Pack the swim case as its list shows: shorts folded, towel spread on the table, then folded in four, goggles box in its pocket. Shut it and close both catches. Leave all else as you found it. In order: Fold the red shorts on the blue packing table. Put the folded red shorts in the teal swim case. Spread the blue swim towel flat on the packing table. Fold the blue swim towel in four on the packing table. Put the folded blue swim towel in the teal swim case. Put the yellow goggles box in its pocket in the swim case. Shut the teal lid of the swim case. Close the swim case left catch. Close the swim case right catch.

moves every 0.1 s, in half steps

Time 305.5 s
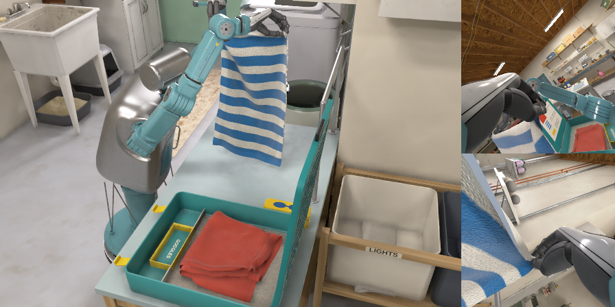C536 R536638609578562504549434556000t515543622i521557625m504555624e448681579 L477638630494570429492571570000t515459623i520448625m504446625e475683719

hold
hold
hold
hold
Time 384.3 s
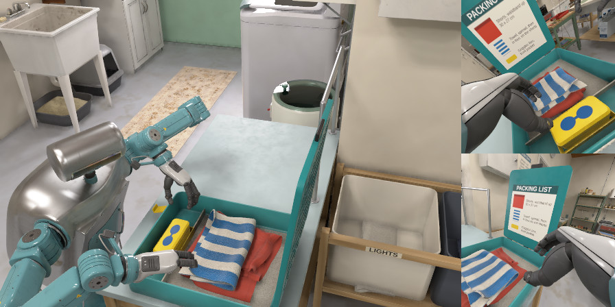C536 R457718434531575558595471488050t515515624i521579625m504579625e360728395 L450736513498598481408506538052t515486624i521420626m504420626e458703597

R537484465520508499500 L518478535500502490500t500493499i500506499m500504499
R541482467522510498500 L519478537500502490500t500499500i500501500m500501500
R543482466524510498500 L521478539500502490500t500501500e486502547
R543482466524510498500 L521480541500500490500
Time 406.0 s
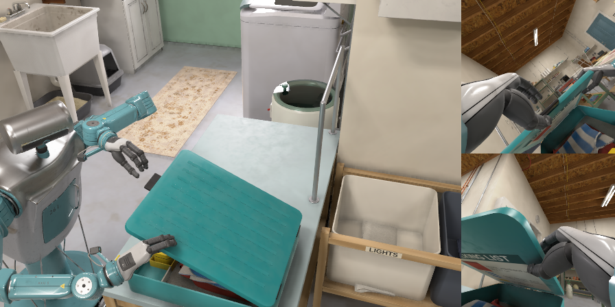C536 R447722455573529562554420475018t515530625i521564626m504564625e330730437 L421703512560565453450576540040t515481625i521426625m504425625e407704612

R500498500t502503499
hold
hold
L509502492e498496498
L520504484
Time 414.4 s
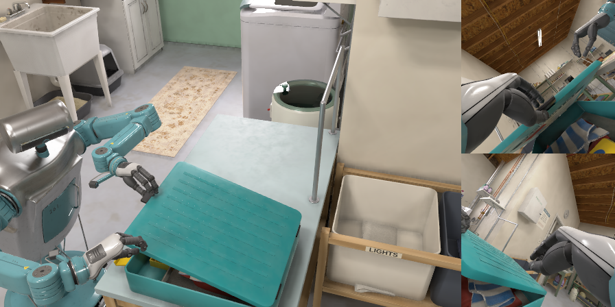C536 R431710440555564554566427520003t515538625i521553626m504557626e331712442 L428722506565559452452580535018t515469624i521437625m504437625e411715607

R504502511489496504500t500506500i500496499m500494500 L490528504500498498500
R505502515488496502500m500494499 L492528503500498498500
R509506519488496502500t500505498i500496498m500499499 L492530503497498496500e503514493
R510510525489494504500t500506498m500500499 L490530504497498496500t500499500e501508494
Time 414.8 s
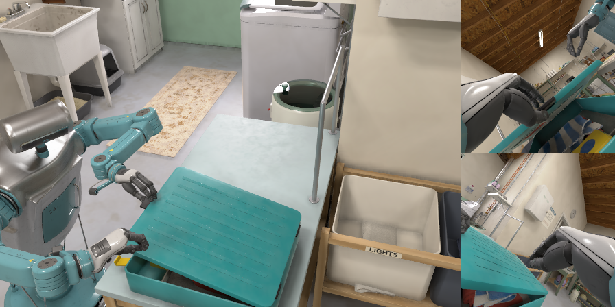C536 R432711444552570550566431528000t515541625i521551626m504552625e333710444 L426729507567557452453582533018t515469624i521437625m504437625e412718606

R511510531489494504500 L492530503e503514495
R512510534490496504500 L492528503498498498500e503516493
R515514538490496504500 L492530503
R515516540489494504500e503500506 L492528503499498496500
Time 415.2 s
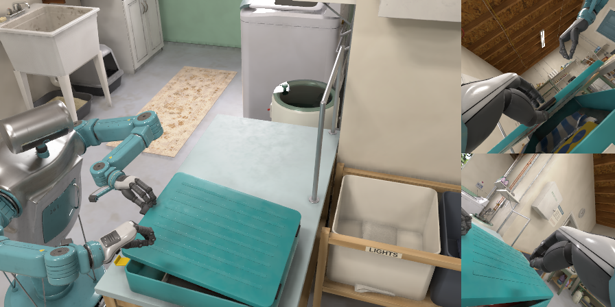C536 R435714451548575546567435536000t515542624i521552626m504553625e334709445 L425735508568556453454583532019t515470625i521437625m504437625e413721605

R516518544488494502500e506504501 L494526503499498496500
R518520548489496504500e507500503 L494526501498498498500t500498499
R519520552489496504500 L494526501498498498500
R521526553489496504500 L496526501
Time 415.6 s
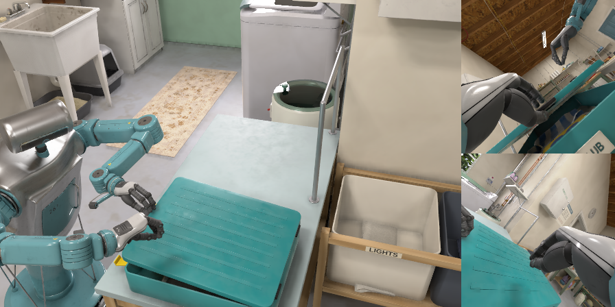C536 R439719461544580541567440544000t515542624i521552626m504553625e336708446 L424741508570554453455584530019t515470624i521437625m504437625e413725603

R522528555488496502500 L498522500500498498500
R522528559490496502500t501503498 L496520503t500497500
R523530561490494504500 L498520502500498498500
R525534565489494504500i500497499 L498518500t501497500
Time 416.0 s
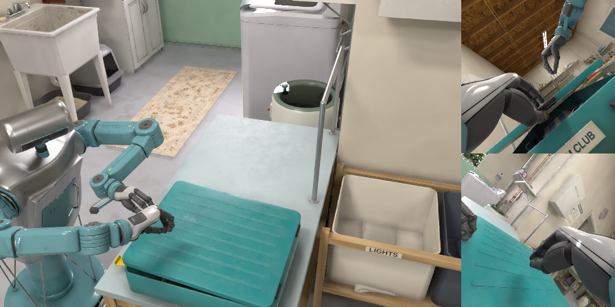C536 R444725473541584536567446550000t515542624i521551625m504553625e339707449 L424745508571553453456585529018t515470624i521437625m504437625e413728602

R525534565489496504500 L498516500498498498500
R523534561490496504500 L500512500
R515522540 L500508500
R505508515498498500500t500503499
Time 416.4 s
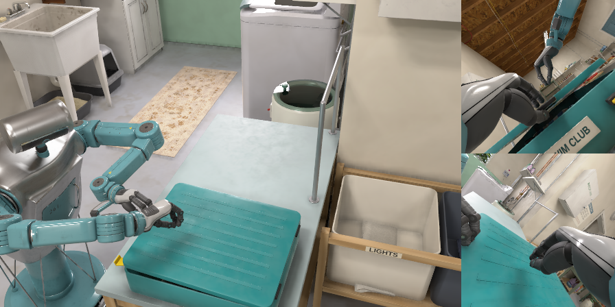C536 R448731484538587532567450555000t515542624i522552626m504553625e344706453 L423747509572552453456586528018t515469624i521437625m504437625e413730601

Lt500498500
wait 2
Lt500498499
hold
R502500498
hold
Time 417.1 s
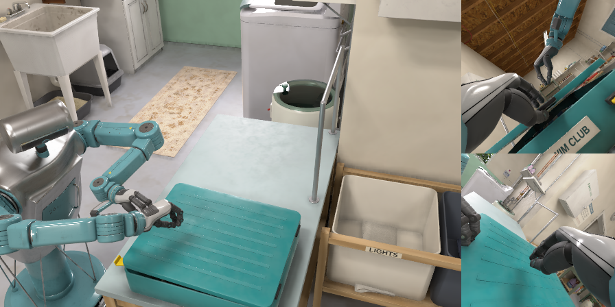C536 R448731483538587532567450555000t515542624i522552626m504553625e344706453 L423747508572552453456585528018t515470624i521437625m504437625e413730601

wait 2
L500500500
L500502500
Rt500504499 L500504500e500494498
L500506500
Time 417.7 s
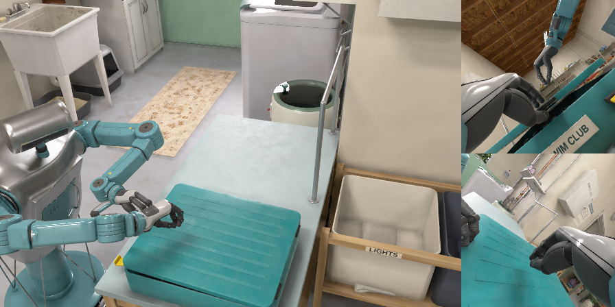C536 R448731483538587532567450555000t515542624i522552626m504553625e344707453 L423748508572552453456585528018t515470624i521437625m504437625e413730601

Rt501504500i499496499 L498506500500500498500t500499500
L498506500
Rt501504499 L500508500
L500508500
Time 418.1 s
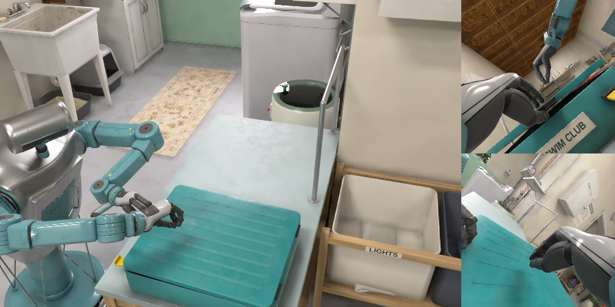C536 R448731483538587532567450555000t515542624i521552626m504553625e344707453 L423750508572551453457586528019t515470624i521437625m504437625e413731601

L500508500
Rt501503499i500497499 L500508500500500498500t501497500
L500508500
L500510500
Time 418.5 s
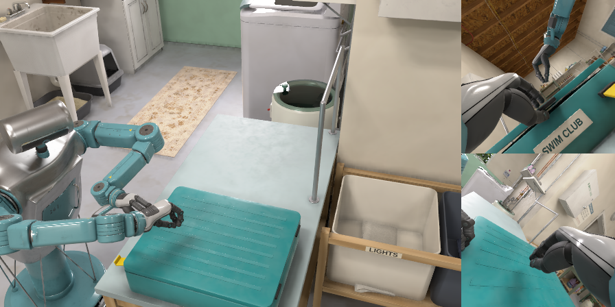C536 R448731483538587532567450555000t515542624i522552626m504553625e344707453 L423751508573550453458586528018t515470625i521437625m504437625e413732600

L500508500
L500508500498498500500t500498499
L500508500
Rt500503499 L500508498500500498500t500498499
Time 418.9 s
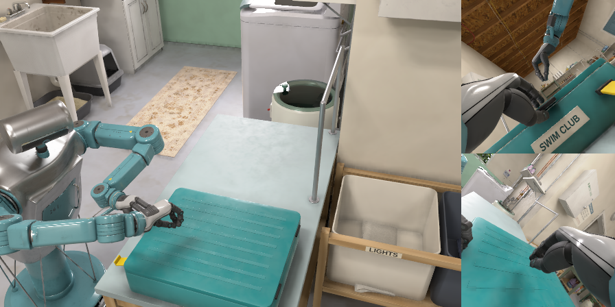C536 R448731483538587532567450555000t515542624i522552626m504553625e344707453 L423753509573550453458587527018t515470624i521437625m504437625e413734600

L500506500
L498504500
L498504500
Lt500501500
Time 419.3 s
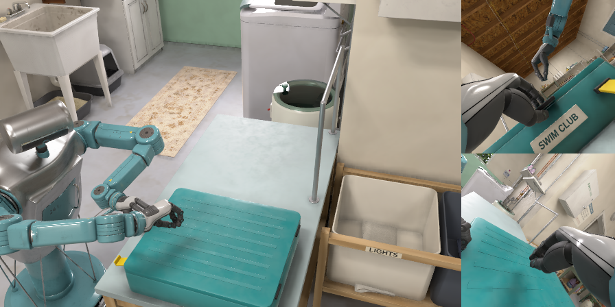C536 R448731483538587532567450555000t514542624i522551626m504553625e344707453 L423754509573549453459587527017t515468624i521437625m504437626e413734599

hold
hold
R500502500498502500500 Lt500507500i500494500m499494499
R502504502498504500500 Lt500508500i500490500m499490499
R503506504 L498500500i500492500m499490499
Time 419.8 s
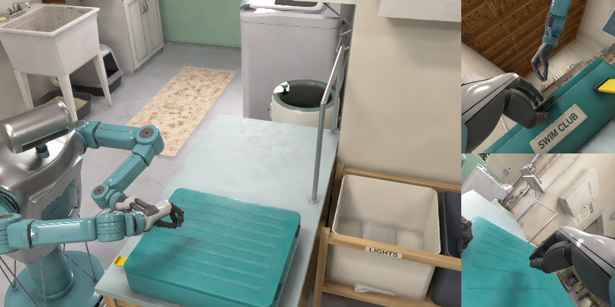C536 R448731483539587531568451555000t514542624i522551626m504553625e344706453 L423754509573550453459587527030t515475624i521430625m504430625e413734599

R503508506500504502500 L496500501i500496500m500496500
R503510508498506502500 L490500504
R503508508498506502500 L485500507i500501500e497496494
R503510508498504502500 L475500508e496494490
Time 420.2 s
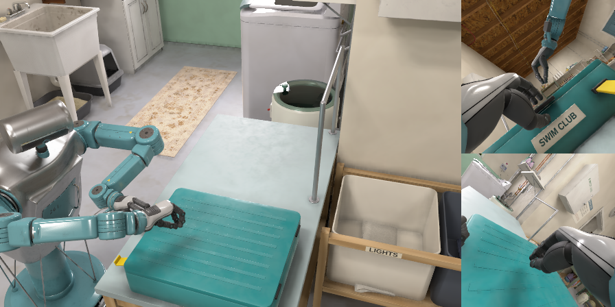C536 R449733485538588529570452553000t514542624i522551626m504553625e344705453 L421754509573549453459587527034t515477624i521428625m504428625e413734599

R505512507498506502500 L469502511
R505512507498506502500 L468502516
R506510509498506502500 L469502518
R506512509498506502500t501504499 L472504517
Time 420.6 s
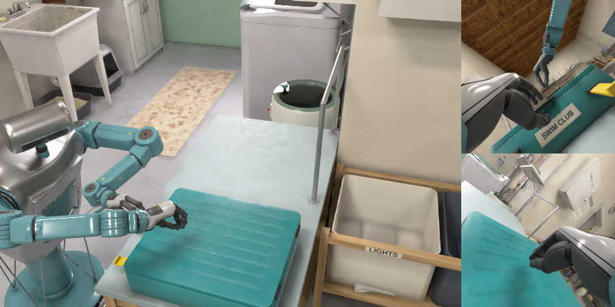C536 R450736486538589526573454550000t514542624i522551626m504553625e344704454 L414755513573549453459587527034t515477624i521429625m504428625e413735598

R507512507498508502500 L483504517500498500500
R506512509498508502500 L492506522
R506514511498508502500 L499508527500498498500
R506512509498506502500 L502514532498496498500e508526523
